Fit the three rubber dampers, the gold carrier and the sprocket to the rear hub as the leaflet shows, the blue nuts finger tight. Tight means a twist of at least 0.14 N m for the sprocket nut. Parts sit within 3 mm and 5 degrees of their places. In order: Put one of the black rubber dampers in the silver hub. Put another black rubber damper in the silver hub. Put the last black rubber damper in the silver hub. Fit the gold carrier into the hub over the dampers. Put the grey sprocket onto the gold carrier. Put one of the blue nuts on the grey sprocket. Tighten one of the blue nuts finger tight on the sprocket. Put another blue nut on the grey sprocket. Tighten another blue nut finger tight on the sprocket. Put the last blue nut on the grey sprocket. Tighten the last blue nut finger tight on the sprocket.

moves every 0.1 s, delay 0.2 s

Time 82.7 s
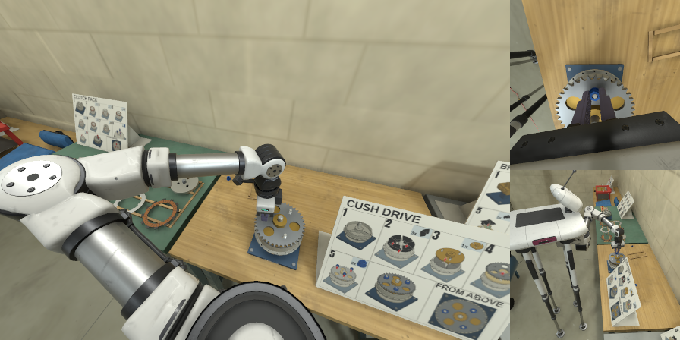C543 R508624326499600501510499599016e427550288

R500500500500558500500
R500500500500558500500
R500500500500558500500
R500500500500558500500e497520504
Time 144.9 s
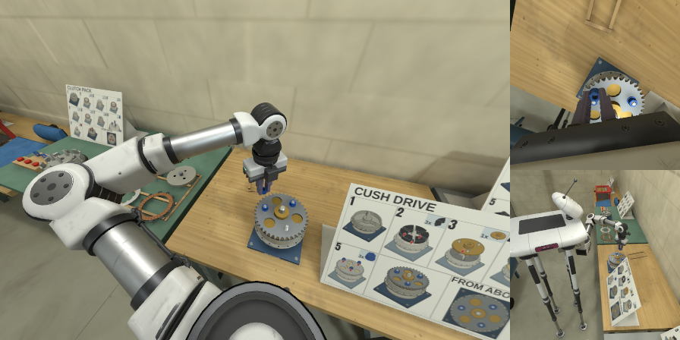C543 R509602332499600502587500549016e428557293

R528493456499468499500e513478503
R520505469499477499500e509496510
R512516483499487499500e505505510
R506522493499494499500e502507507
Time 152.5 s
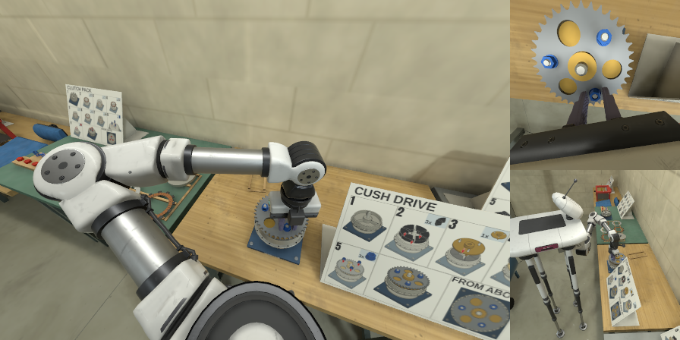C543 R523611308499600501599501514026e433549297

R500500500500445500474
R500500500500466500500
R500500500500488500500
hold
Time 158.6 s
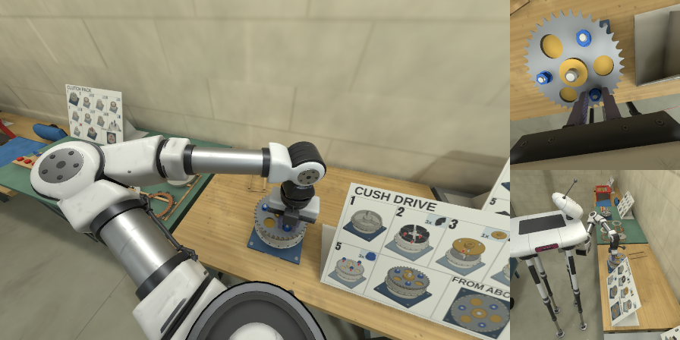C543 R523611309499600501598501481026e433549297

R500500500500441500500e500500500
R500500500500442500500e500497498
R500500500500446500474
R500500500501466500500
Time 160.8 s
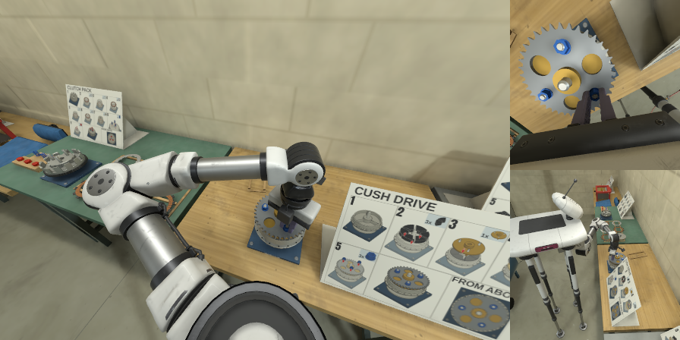C543 R523611309499600501571501430016e434567304

R500501500500558500500e502502501
R500501500499558500500e502501501
R500500500500558500500e500496498
R500501500500558500500e501500500
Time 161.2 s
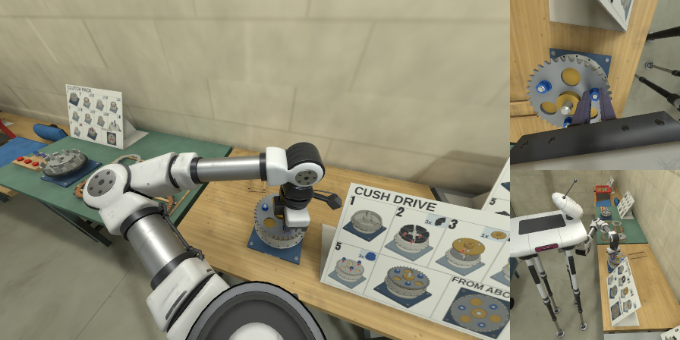C543 R523611309499600501492501400016e434567304

R500500500500559501500e501499501
R500500500500559501500e501501502
R500500500499558501500e500496500
R500500500499558501500e501501502
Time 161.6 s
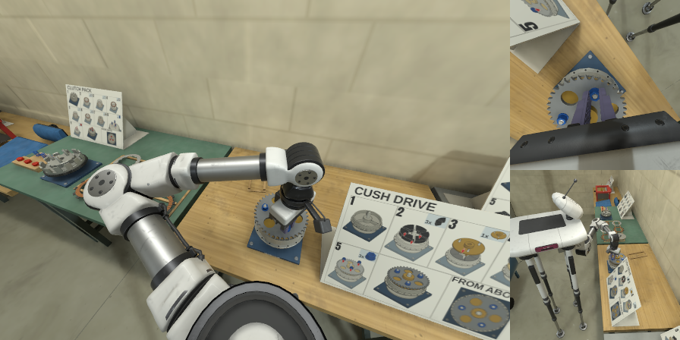C543 R523611308499600501418500442016e434567304

R500500500500558500500e502499500
R500500500500558500500e501499500
R500500500500558501500e501498501
R500500500500554500510e503507503
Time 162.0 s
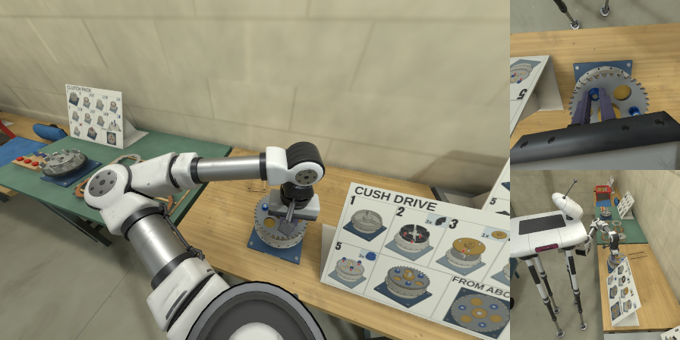C543 R523611308500600501403499525016e434567304

R500500500500534500500
R500500500500513501500
hold
R500500500500496500500
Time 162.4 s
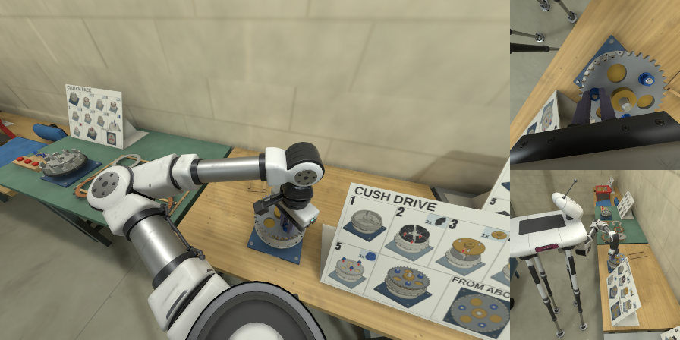C543 R523611308500600501444499583021e434569305

R500500500500475500500
R500500500500453500500
R500500500500444500500
R500500500501442499500e498470486
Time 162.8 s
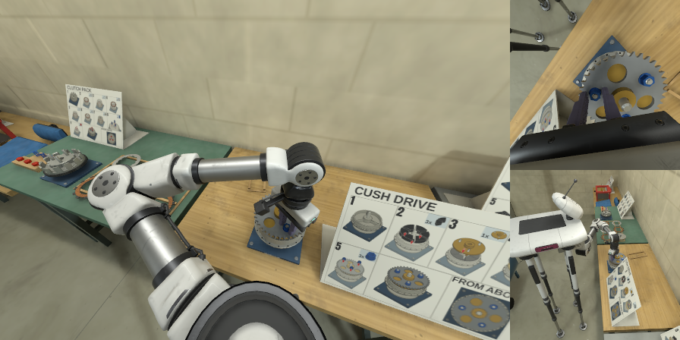C543 R523611308499600501434498575026e434567305

R500500500501442499500
R500500500500442500500
R500500500500442500500e501479491
R500500500500442499500e500490494
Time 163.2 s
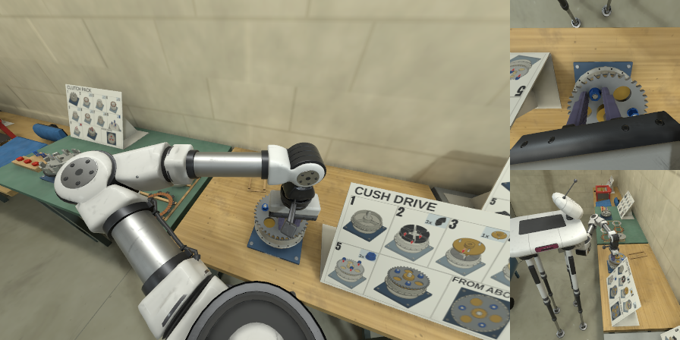C543 R523611308499600502400499499026e433555299

R500500500500442499500e500503500
R500500500500442500500e500501500
R500500501501442500500e500499500
R500499500501442500500e500500500
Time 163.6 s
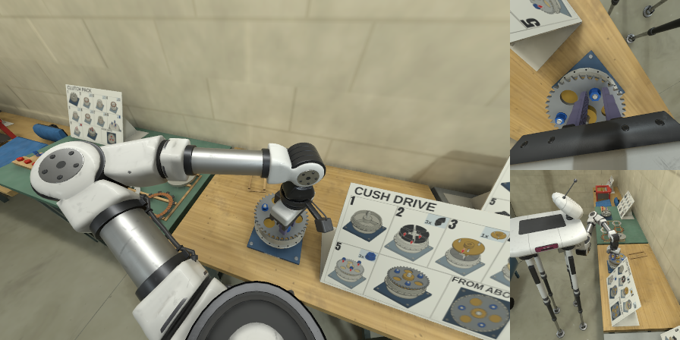C543 R523612308499600501436500423026e433550297

R500500500500442500500e500500500
R500500500500442500500e501503502
R500500500501442500500e499502501
R500500500501442499500e500499498
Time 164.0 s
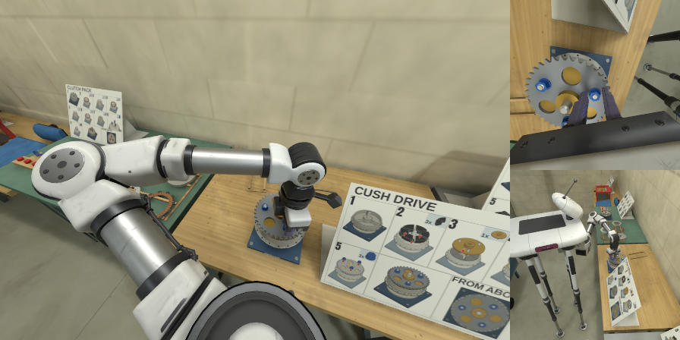C543 R523611308499600501518501402026e434549297

R500500500500442499500e500501499
R500500500500442500500e500500500
R500500500500442500500e501500501
R500500500500442500500e500501501
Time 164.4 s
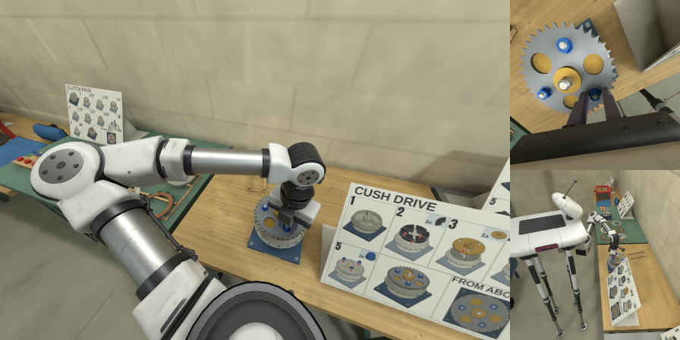C543 R523611309499600501587501451026e433550297

R500500500500442500500e500497499
R500500500500441500500e500500500
R500500500501441500500e501493497
R500500500501446500474
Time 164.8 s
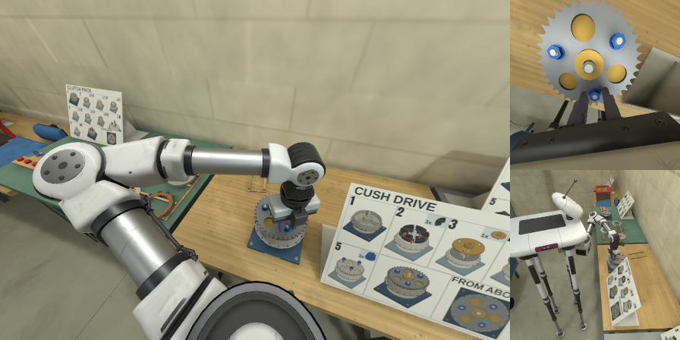C543 R523612308499600501594500535026e433549297

R500500500500466500500
hold
hold
R500500500500500500500
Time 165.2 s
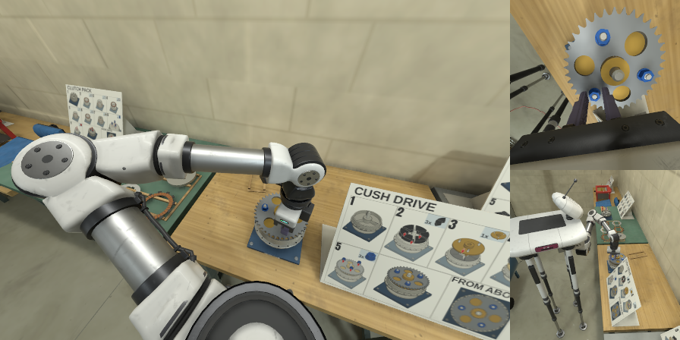C543 R523612309499600501547499588026e434544294

hold
hold
hold
R500500500500524500500
R500500500500549500500e497528513
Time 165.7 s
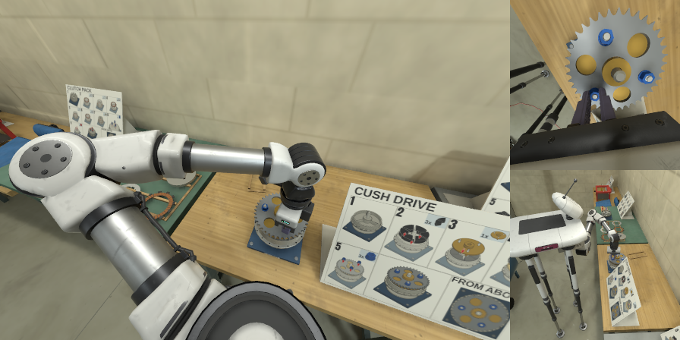C543 R523612308499600501545500589016e434544294

R500500500500558500500
R500500500500558500500
R500500500500558500500e502532514
R500500500499558501500
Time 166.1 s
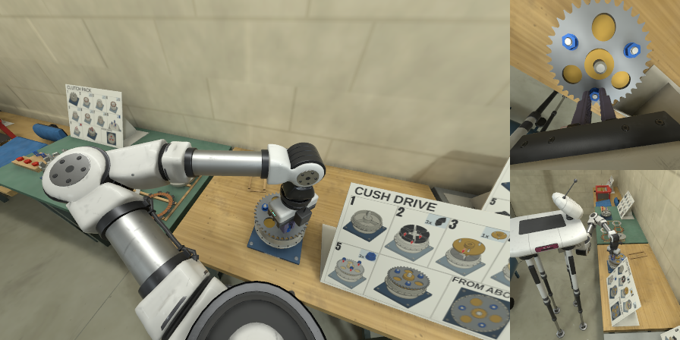C543 R523612308499600501591500541016e433553298

R500500500499558501500
R500500500500558500500e502516506
R500500500500558500500e501506502
R500500500499558500500e500497499
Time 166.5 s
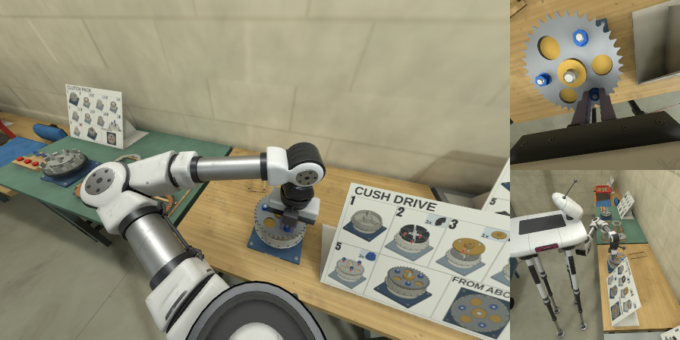C543 R523611308499600501590501456016e434565304

R500500500499558500500e501502501
R500500500500558500500e500498499
R500500500500559500500e501500500
R500500500499558500500e500497499
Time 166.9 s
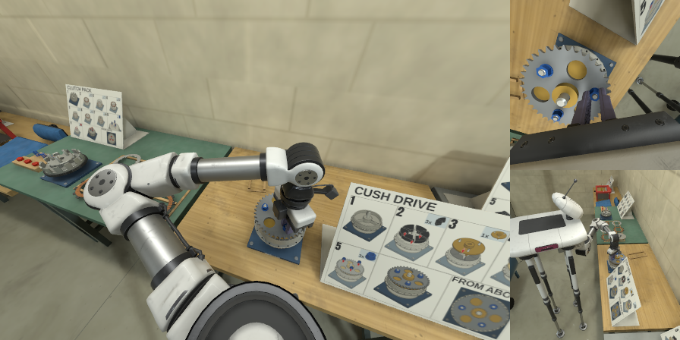C543 R523612309499600501525501403016e434567304

R500500500499558500500e500503501
R500500500500558500500e501500500
R500500500500558501500e501498501
R500500500500558501500e500499501
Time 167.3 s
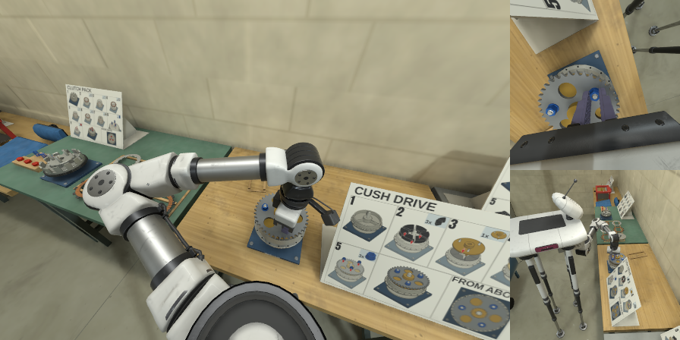C543 R523611309500600501442501419016e433567304

R500500500500559500500e501500500
R500500500499559501500e501500502
R500500500499558501500e500501502
R500500500500558500500e502502501
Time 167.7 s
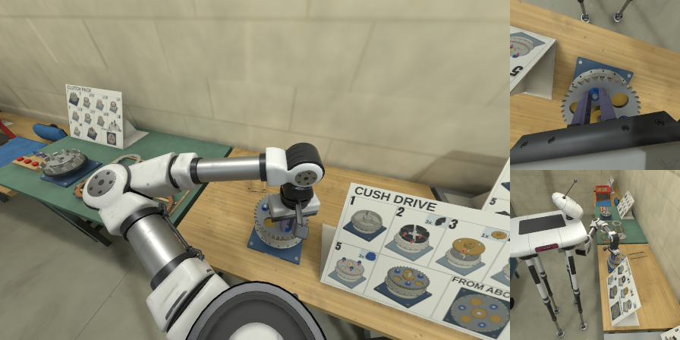C543 R523612309500600501400500493016e433567304

R500500500500558500500e500495498
R500500500500554500510e500498499
R500500500500534500500
hold
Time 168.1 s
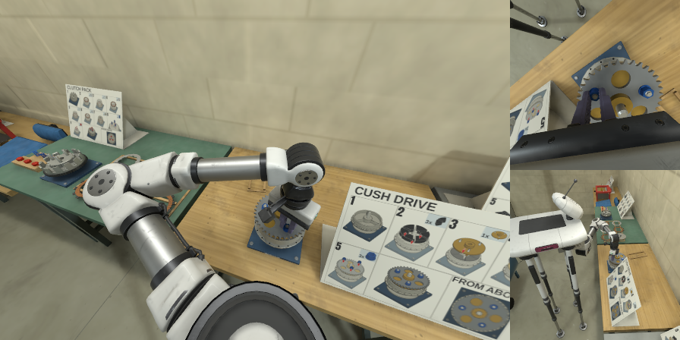C543 R523612309499600501430499571016e434567304

R500500500500502500500
hold
hold
R500500500500496500500
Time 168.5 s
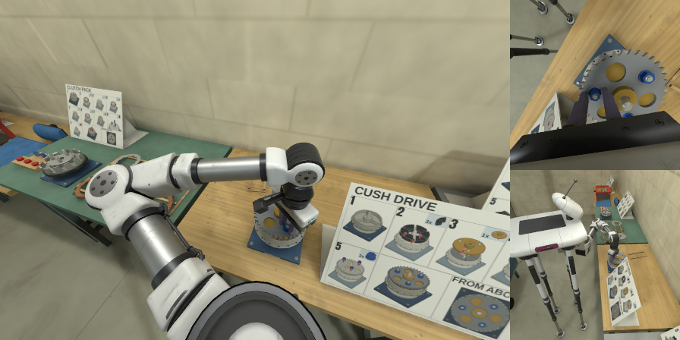C543 R523612309499600501446499584026e434568305

R500500500500476500500
R500500500500456500500
R500500500500446500500
R500500500500444500500e499470488
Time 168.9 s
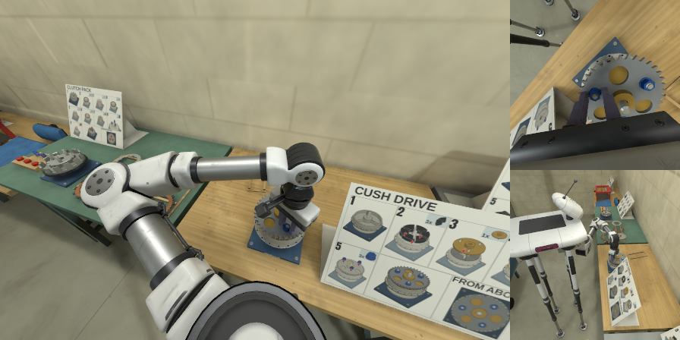C543 R523612308499600501427499569026e433566304

R500500500500444500500
R500500500500444500500
R500500500501444499500e500484491
R500499500501445499500e499492494
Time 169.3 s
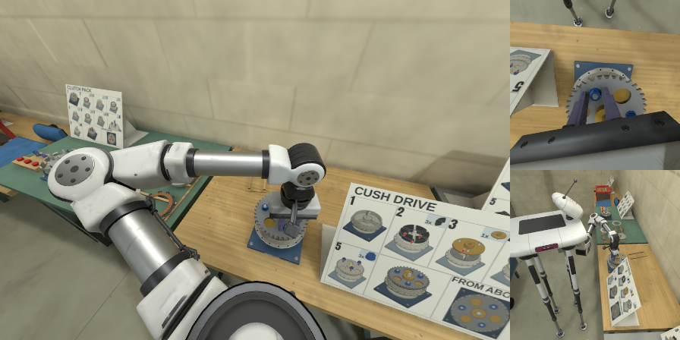C543 R523612308499600501400499492026e433554299

R500500500500445500500e501501501
R500500500500444500500e500501501
R500500500500444500500e499501500
R500500500500444500500e498501500
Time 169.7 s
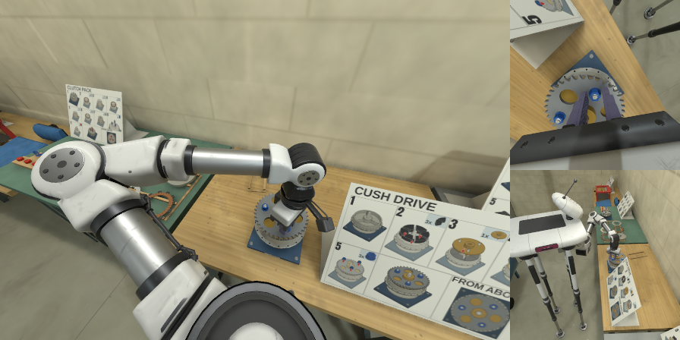C543 R523612308499600501439500421026e433549297

R500500500501445500500e499500500
R500500500501445500500e499503501
R500500500500444499500e499502499
R500500500500444499500e501500499
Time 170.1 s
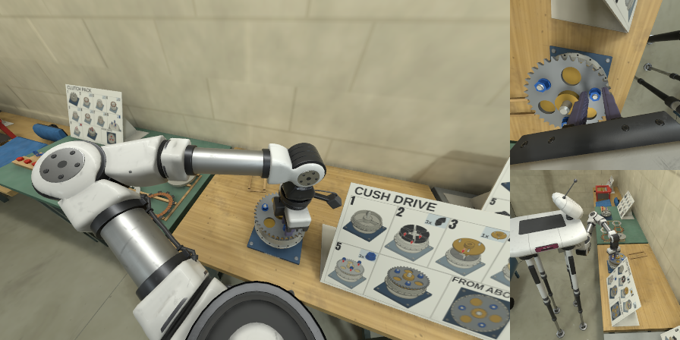C543 R523612308499600501518501402026e433549297

R500500500500444500500e500501501
R500500500500444500500e501499500
R500500500500444500500e500502501
R500500500501448500474e501498499
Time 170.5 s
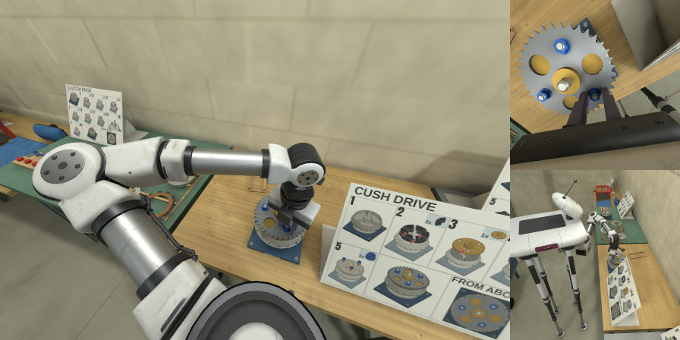C543 R523612308499600501585501448026e433550297

R500500500501468500500
R500500500500489500500
hold
hold
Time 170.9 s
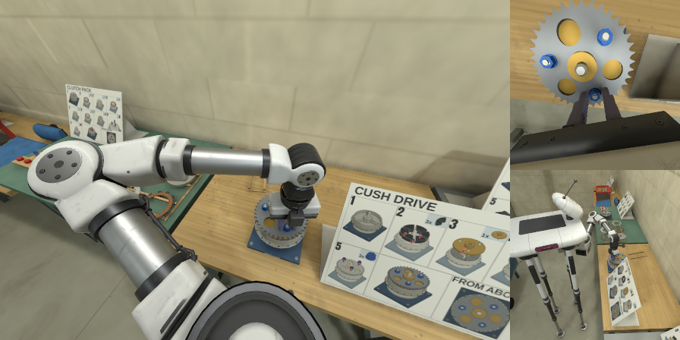C543 R523612308499600501600501505026e433549296

R500500500500500500500
R500500500500504500500
R500500500500524500500
R500500500500546500500
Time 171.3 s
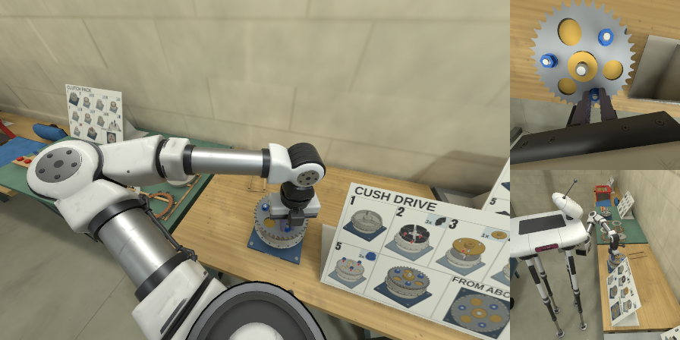C543 R523612308499600501600501505016e433548296

R500500500500556500500
R500500500500558501500
R500500500499558501500
R500500500499558500500e504529512
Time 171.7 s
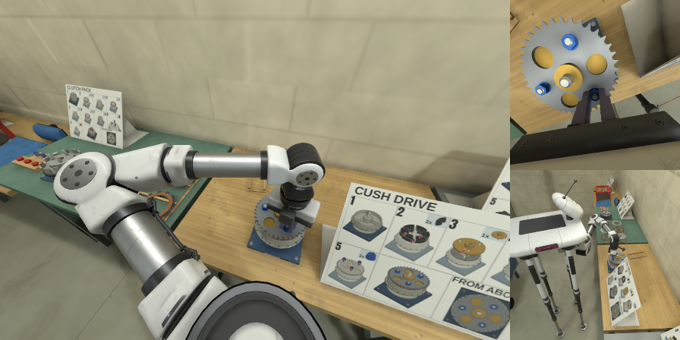C543 R523612308499600501581501441016e433556300

R500500500499559500500e503516507
R500500500500559500500e502507503
R500500500500558500500e500498499
R500500500499558500500e501502501
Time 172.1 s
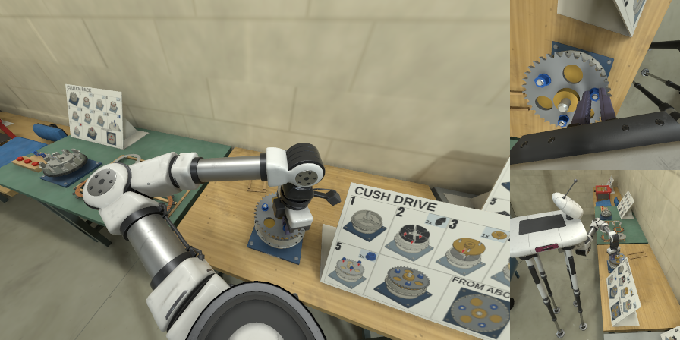C543 R523612308499600501506501400016e434567304

R500500500499558501500e501498501
R500500500500558501500e503503503
R500500500500558500500e499499499
R500500500499559500500e501499500
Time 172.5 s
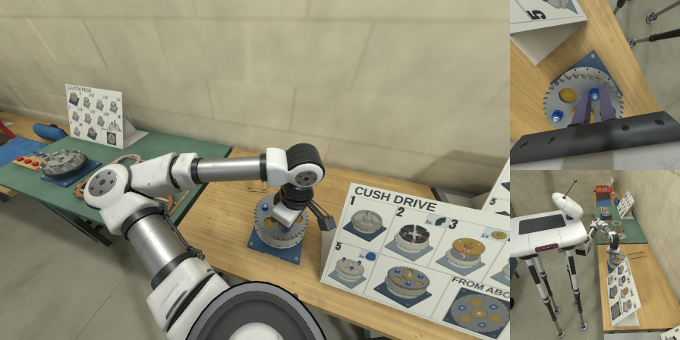C543 R523612308499600501428500431016e434567304

R500500500499559501500e499496500
R500500500500558500500e501500500
R500500500500558500500e501500500
R500500500500557501500e500496500
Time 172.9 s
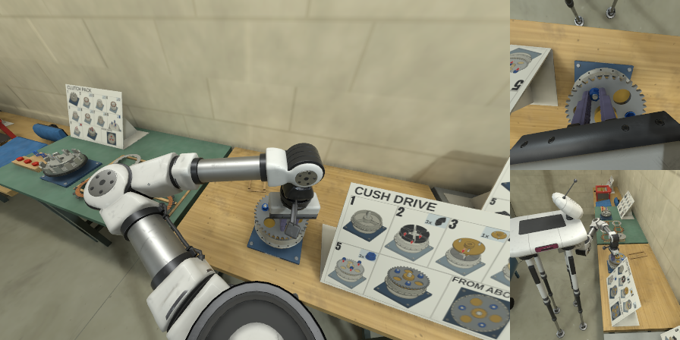C543 R523612308499600501401499511016e434567304

R500500500500551501500e500496500
R500500500500543500500
R500500500500533500500
R500500500500524501500e503508505
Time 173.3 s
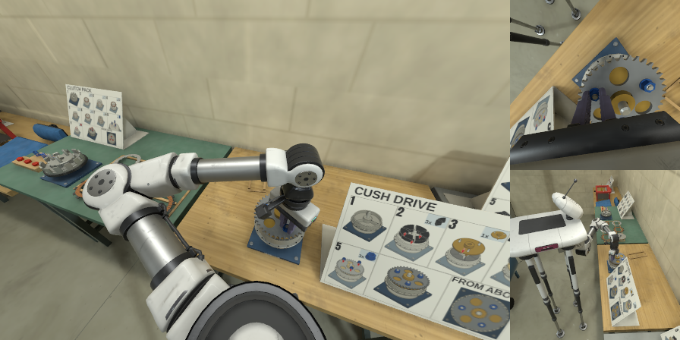C543 R523612309499600501439499579016e433567304

R500500500500513501500
hold
R500500500500501500500
hold
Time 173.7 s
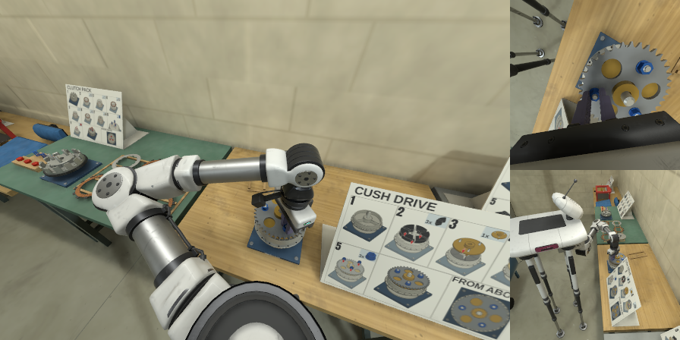C543 R523612309499600501463498593016e434570306

R500500500500501500514
hold
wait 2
R500498500
R500487500
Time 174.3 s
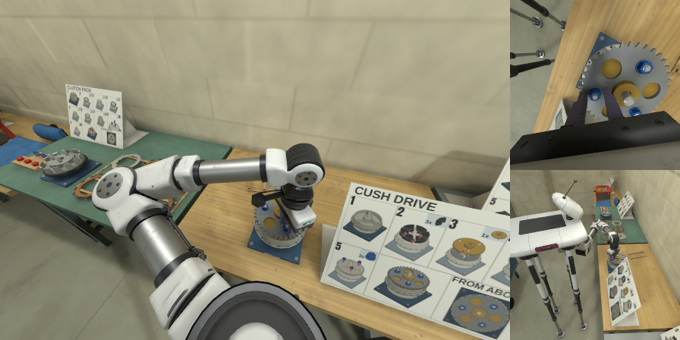C543 R523612309499600501464498593030e434570306

R499475502500499500500
R495465510503496500500
R489460520507492500506e493476487
R481462533511486500500e485465472
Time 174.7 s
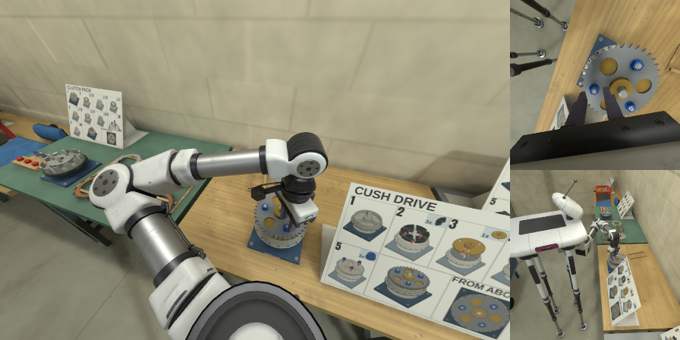C543 R522604309499600502463498593030e435568306

R474468544515481499514e482468464
R470474550518479497500e483483467
R468479553519478496506
R467483555520478494500
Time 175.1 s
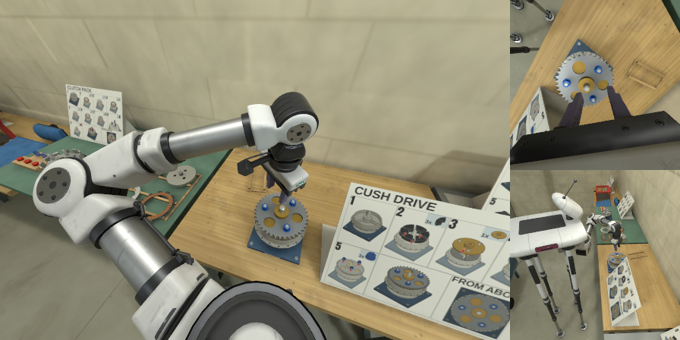C543 R513589325498598520443482580044e430555295

R468487555521478493500
R469490553520479492500
R471495548518482491500
R478500537514487493500
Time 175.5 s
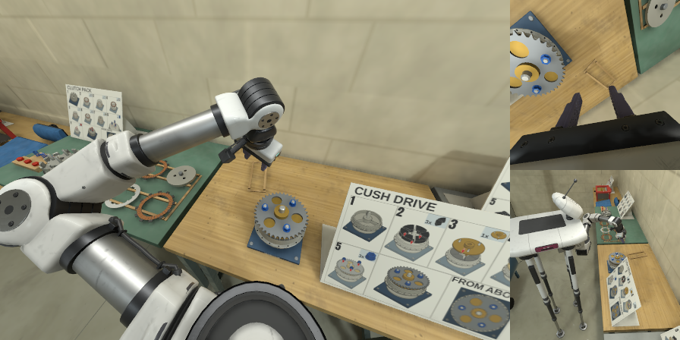C543 R499582348496588547419470550050e424556285

R486504524510492495500
R494504512505496497500
hold
hold
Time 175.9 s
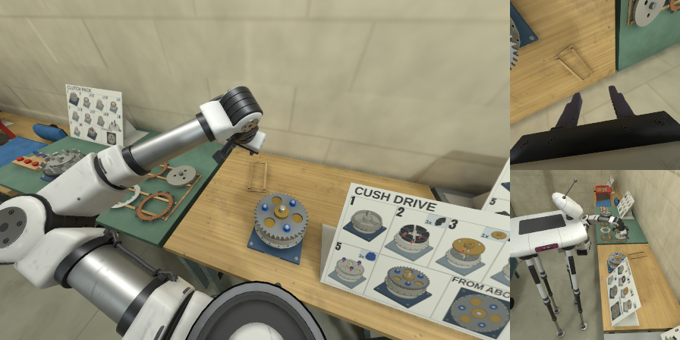C543 R491582362495579561409471530050e420561281

hold
hold
hold
hold
